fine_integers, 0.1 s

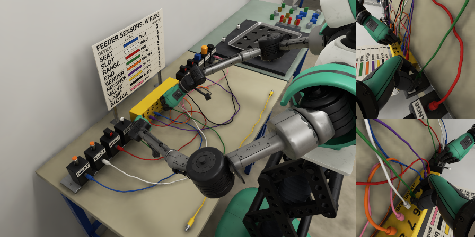R 607 29 63, 68 -18 -71, 2 97 -23, 2, tips 15 36 124, 17 60 125, 7 45 62, -10 43 56, -22 41 51. L 608 258 62, 67 11 -73, 1 99 15, 2, tips 17 -35 124, 17 -60 125, 7 -45 63, -10 -43 56, -22 -42 50. Base. Camera 55 764 840, 40 -61 -69, -84 -55 -1
60749,2860,6264,-849,23761,-2826,162,1519,3587,12355,1696,6033,12506,683,4464,6229,-993,4300,5596,-2157,4123,5131,60768,25754,6226,761,23986,1764,213,1688,-3523,12369,1717,-5977,12528,692,-4497,6295,-1011,-4319,5602,-2184,-4172,5048,0,0,0

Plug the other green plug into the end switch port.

60858,2794,6210,-842,23757,-2843,258,1493,3456,12344,1601,6128,12506,680,4466,6219,-1002,4315,5545,-2114,4122,5151,60862,25726,6153,772,23987,1772,330,1674,-3483,12359,1575,-6123,12528,689,-4503,6294,-1023,-4336,5590,-2150,-4173,5034,-9,-1,0
